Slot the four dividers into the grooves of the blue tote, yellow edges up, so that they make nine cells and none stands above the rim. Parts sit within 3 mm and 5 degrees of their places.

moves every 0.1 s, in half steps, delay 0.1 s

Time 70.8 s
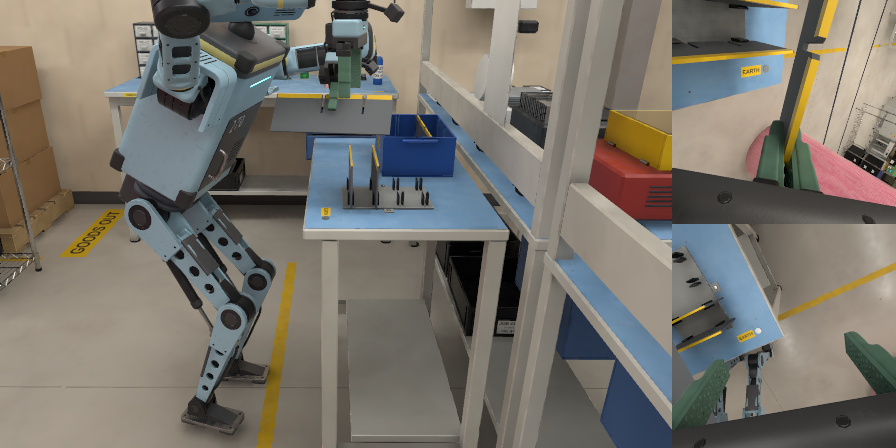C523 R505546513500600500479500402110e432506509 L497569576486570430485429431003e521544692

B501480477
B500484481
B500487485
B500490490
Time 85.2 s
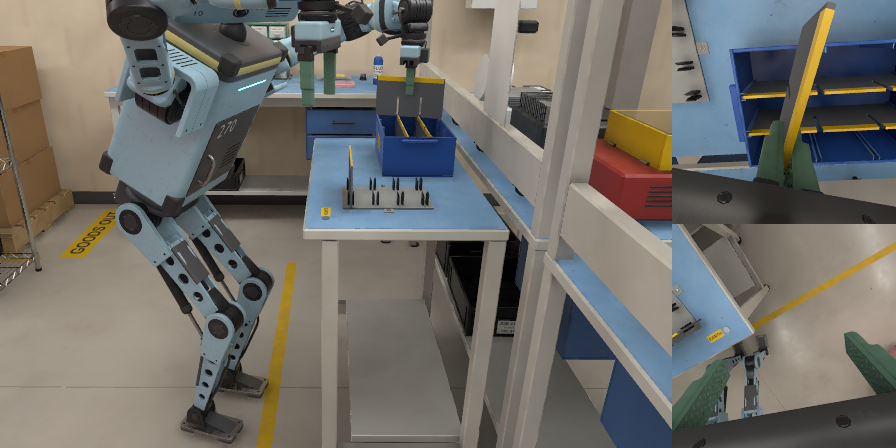C523 R493546496500600500471500404110e417506496 L554569637499600499524501597003e515524704

L524522548502470499500
L511526522
L501522504
L500512500500500500500
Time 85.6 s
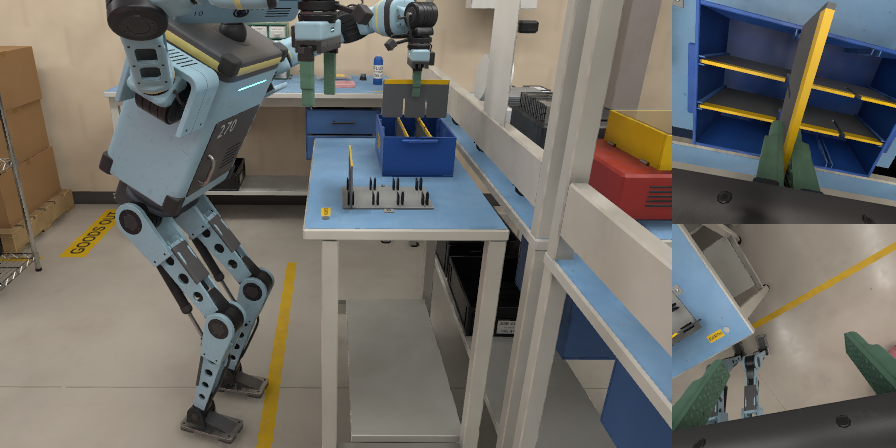C523 R493546496500600500471500404110e417506496 L559573648499600500501500600003e513526711

hold
hold
hold
L502506499
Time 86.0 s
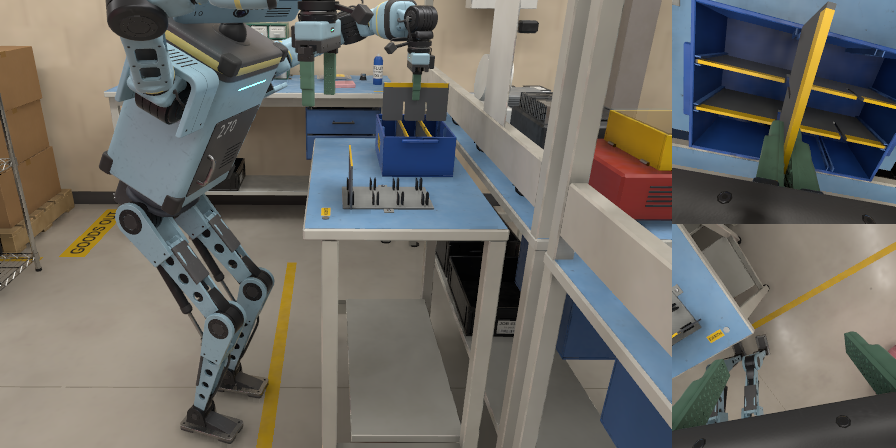C523 R493546496500600500471500404110e417506496 L559575648499600500501500600003e514527711

L503512497
L504516499
L502516499
L500514500
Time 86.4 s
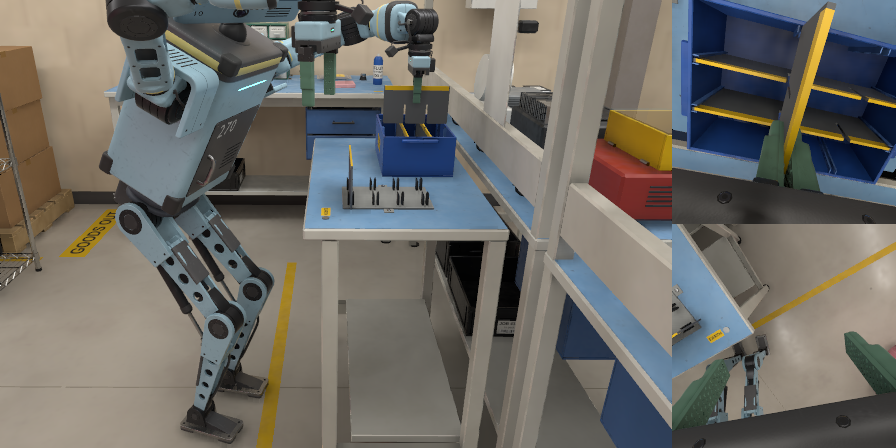C523 R493546496500600500471500404110e417506496 L559577648499600500501500600003e514528711

L500512500
L500512500
L500512500
L500514500
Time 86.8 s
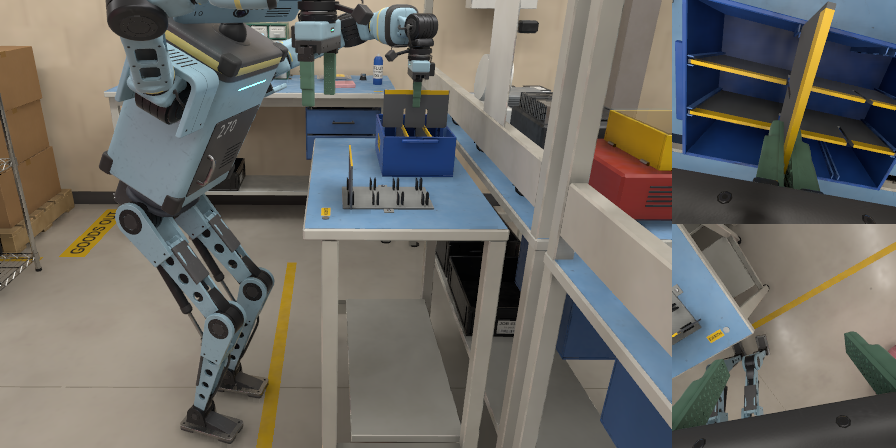C523 R493546496500600500471500404110e417506496 L559580648499600500501500600003e514529711

L500516500
L500522500
L500530500
L500540500
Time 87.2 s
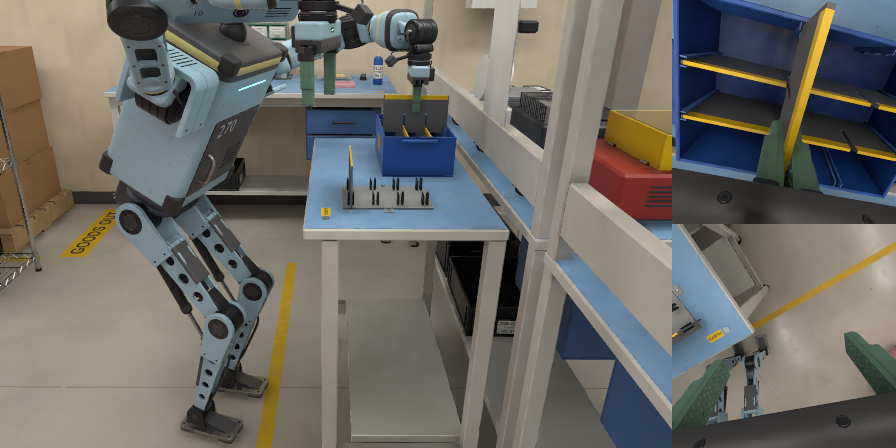C523 R493546496500600500471500404110e417506496 L559584648499600500501500600003e515531712

L500550500
L503556500e504516502
L502556499
L500550500
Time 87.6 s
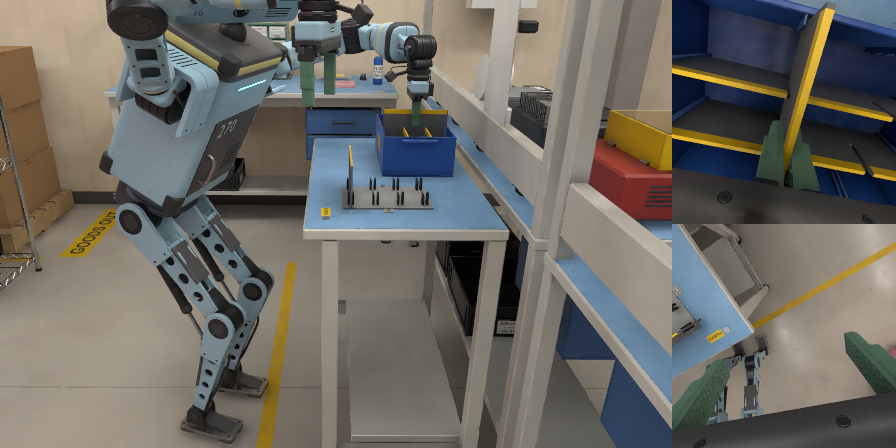C523 R493546496500600500471500404110e417506496 L559593648499600500501500600003e516535712

L501548502
L503536500
L502528499
L502520499
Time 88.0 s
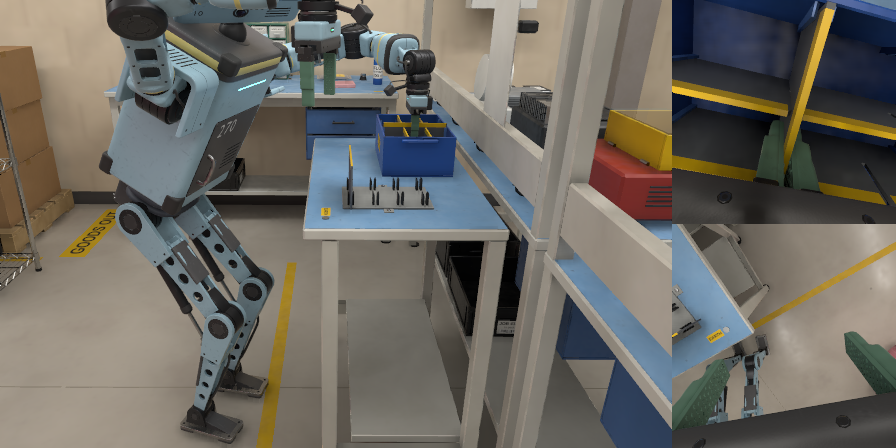C523 R493546496500600500471500404110e417506496 L559604648499600500501500600003e517539712

L501516502500500500500
L501510502
hold
L502502499
hold
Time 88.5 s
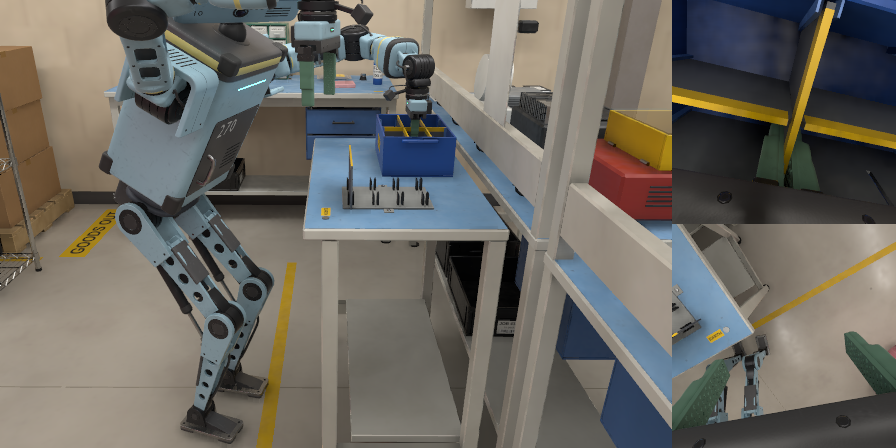C523 R493546496500600500471500404110e417506496 L559606648499600500501500600003e517540712

L500500500
hold
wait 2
L500500500500500500539
hold
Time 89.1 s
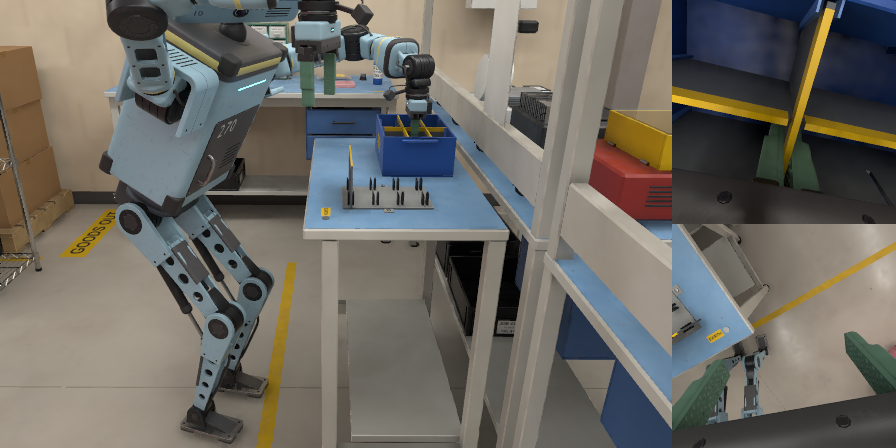C523 R493546496500600500471500404110e417506496 L559606648499600500501500600003e517540712

hold
hold
hold
hold
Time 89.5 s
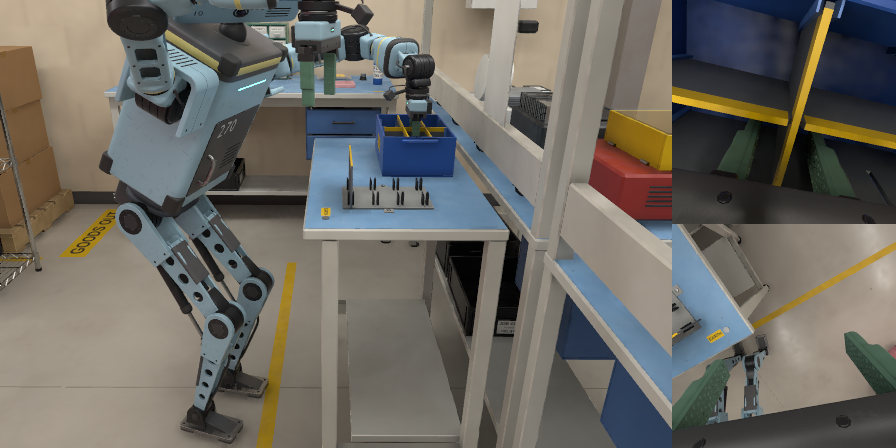C523 R493546496500600500471500404110e417506496 L559607648499600500501500600042e517540712

hold
L502490499
L502476499
L499452498
L499428498
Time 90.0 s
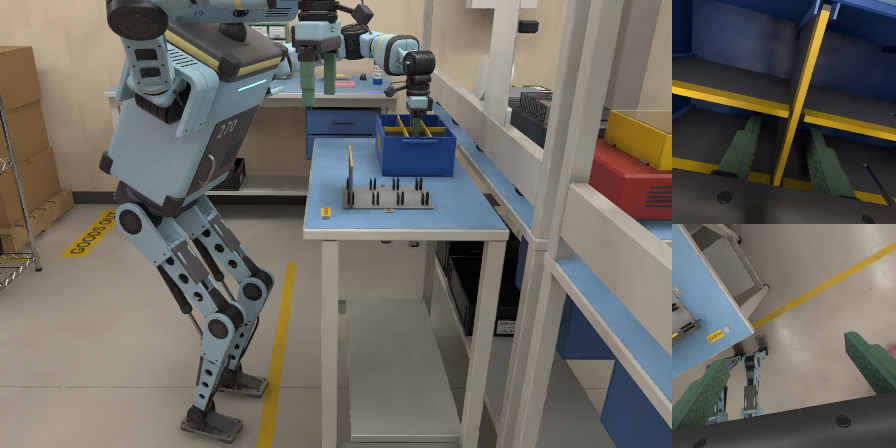C523 R493546496500600500471500404110e417506496 L559603648499600500501500600042e517539712

L495412494500504500500
L487410482500512500500
L470430457500526500500
L453456427501542502500e506472455
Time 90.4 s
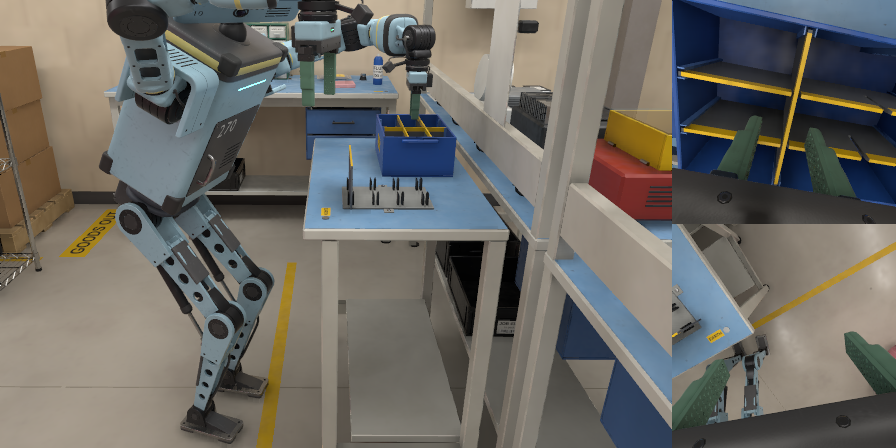C523 R493546496500600500471500404110e417506496 L557585645500600499507501600042e515532711

L441480408503554500500e510478444
L436492402502560499500e511484437
L434500403500560500500e512490431
L436500402498558501500
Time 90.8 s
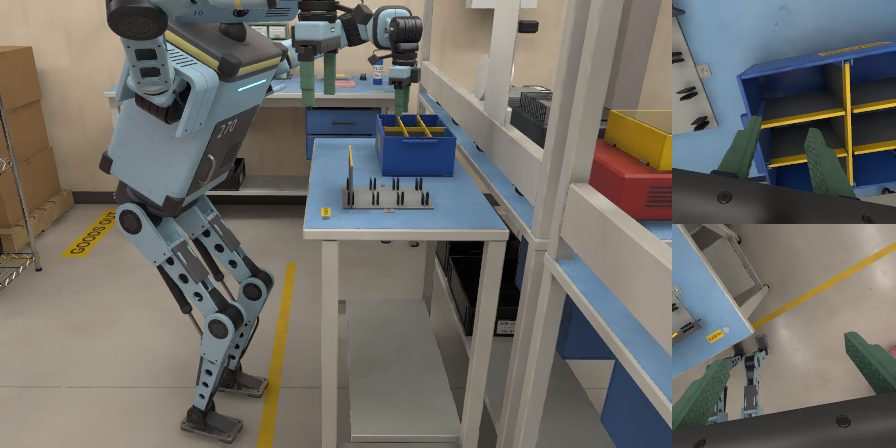C523 R493546496500600500471500404110e417506496 L545581626500600501546500589042e517528700

L436500402498558501500
L436500402500560500500
L436500402500560500500
L435500401499560498500
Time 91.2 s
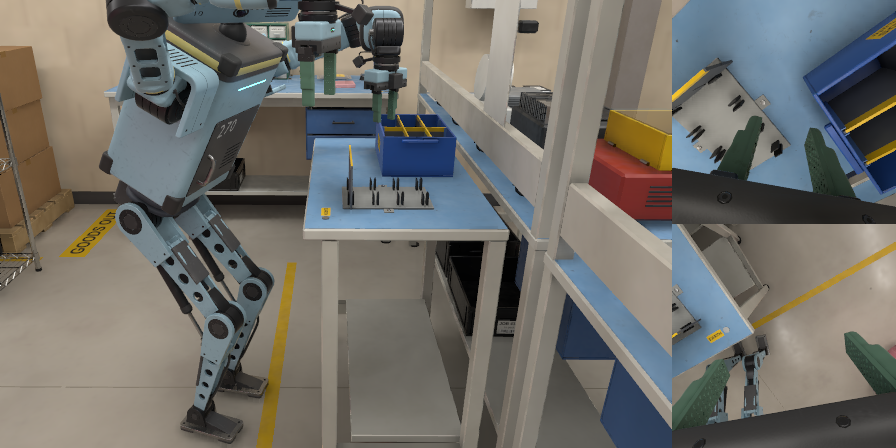C523 R493546496500600500471500404110e417506496 L531581605500600501580500560042e519527683

L436500402497558500500e488496410
L434500403498558501500e484502408
L441502411500554500500e480506414
L447506421500548500500
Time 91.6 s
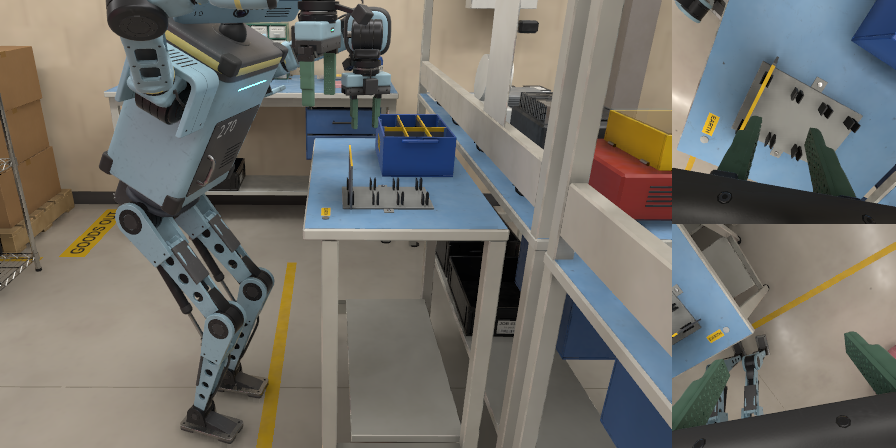C523 R493546496500600500471500404110e417506496 L517581584499600500598501521042e517527664

L464510446500532500500
L479514470498518501500
L492510488497508500500
hold
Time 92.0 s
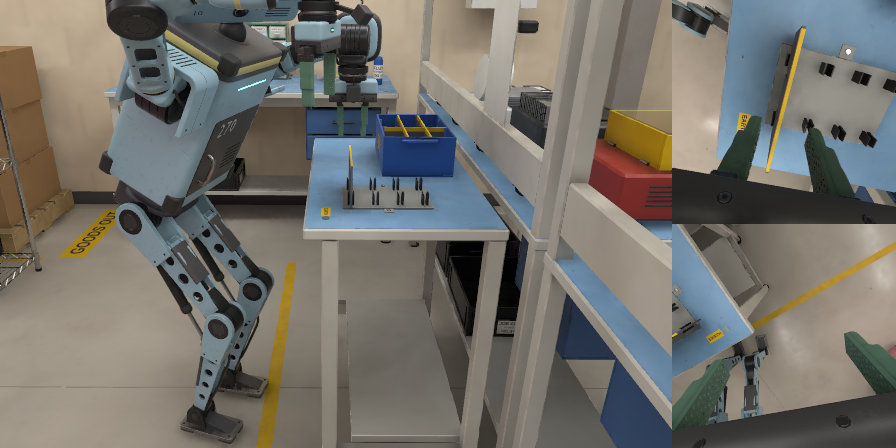C523 R493546496500600500471500404110e417506496 L510582574499600500600501500042e514529651

hold
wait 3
L501502502
hold
hold
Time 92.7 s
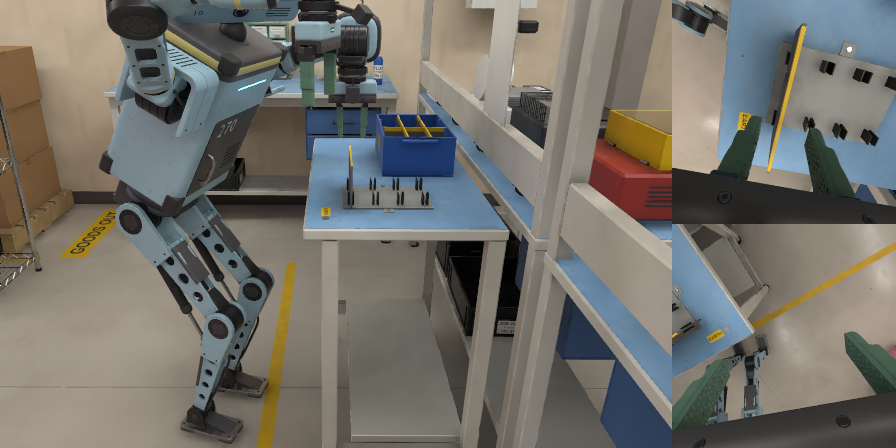C523 R493546496500600500471500404110e417506496 L510583573500600499600500499042e514530651

hold
L500508500
L498520501
L498538501501500502500
L498550501
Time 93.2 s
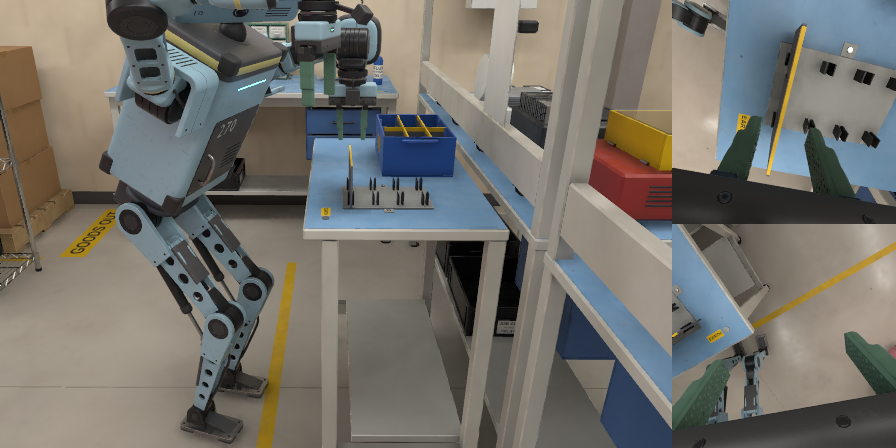C523 R493546496500600500471500404110e417506496 L510585574500600500600500499042e514531651

L500556500
L500556500
L500556500
L500552500
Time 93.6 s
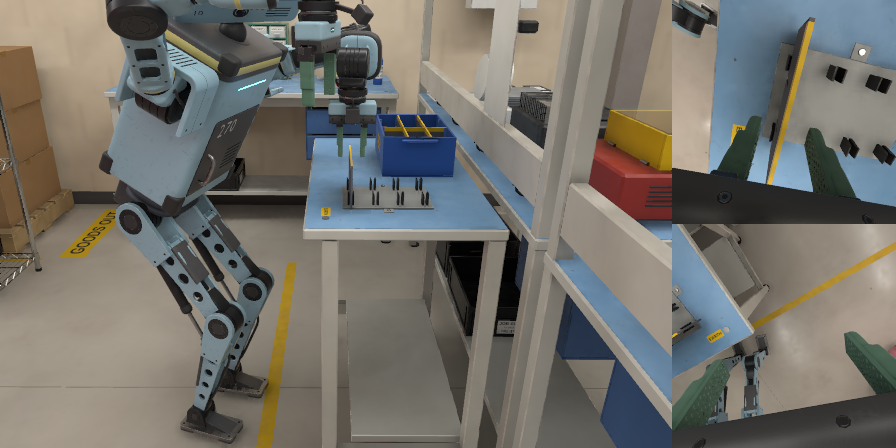C523 R493546496500600500471500404110e417506496 L510597574499600500600501499042e516536651

L500542500
L499528498
L499514498
L500504500
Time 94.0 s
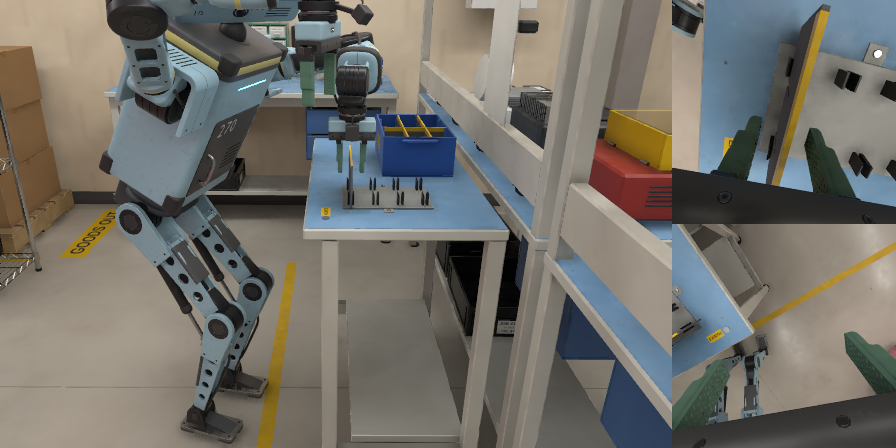C523 R493546496500600500471500404110e417506496 L510606574499600500600501499042e517541650

hold
hold
L500500500500498500460
L500500500500498500460
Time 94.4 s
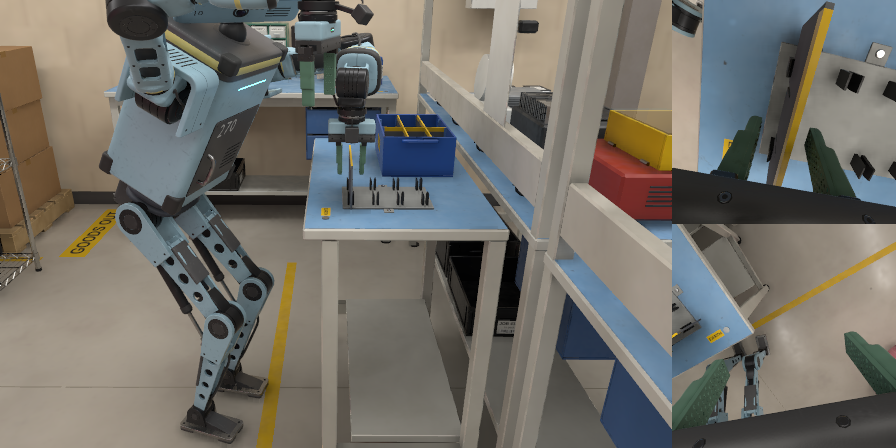C523 R493546496500600500471500404110e417506496 L509606574499600500600501499041e517541650

L500500500500500500466
hold
hold
hold
